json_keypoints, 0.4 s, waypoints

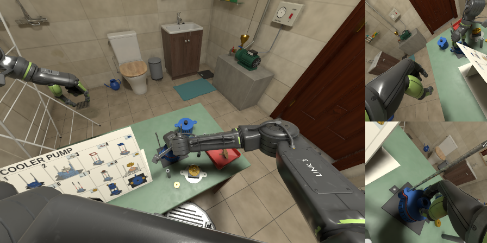R 402 135 67, 11 -7 -99, 72 69 3, 23, tips 15 26 124, 24 66 126, 6 63 125, -10 43 56, -21 40 52. L 384 481 337, 0 0 -100, -72 70 -1, 17, tips 15 -24 124, 15 -70 125, 7 -43 74, -10 -41 67, -21 -39 60. Base. Head 11 50. Camera 97 18 661, 63 12 -77, 19 -98 0
{"right": {"points": [389.5, 144.1, 185.9, 386.6, 120.4, 66.3, 418.0, 150.4, 67.5], "thumb": [14.6, 25.7, 124.1], "index": [23.9, 65.6, 125.8], "middle": [6.1, 62.7, 125.2], "ring": [-10.0, 43.3, 56.1], "little": [-20.9, 39.8, 52.4]}, "left": {"points": [383.8, 481.5, 457.3, 370.8, 494.0, 337.2, 397.7, 468.0, 337.4], "thumb": [14.8, -24.2, 124.3], "index": [15.2, -69.8, 125.1], "middle": [6.7, -43.2, 74.2], "ring": [-9.7, -40.8, 66.5], "little": [-21.0, -39.1, 59.8]}, "base": [0.0, 0.0, 0.000], "head": [0.196, 0.873]}

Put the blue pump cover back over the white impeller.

{"right": {"points": [389.9, 144.3, 188.6, 385.3, 119.0, 68.9, 420.2, 152.3, 70.2], "thumb": [14.4, 21.8, 124.2], "index": [24.0, 68.6, 125.5], "middle": [6.2, 65.7, 125.2], "ring": [-10.2, 43.5, 55.6], "little": [-21.0, 40.6, 52.6]}, "left": {"points": [383.8, 481.9, 457.2, 370.9, 494.3, 337.1, 397.6, 468.4, 337.3], "thumb": [14.6, -23.7, 124.2], "index": [14.8, -70.0, 124.8], "middle": [6.6, -43.3, 74.4], "little": [-21.6, -39.2, 59.4]}, "base": [-0.1, -0.1, 0.000], "head": [0.194, 0.873]}
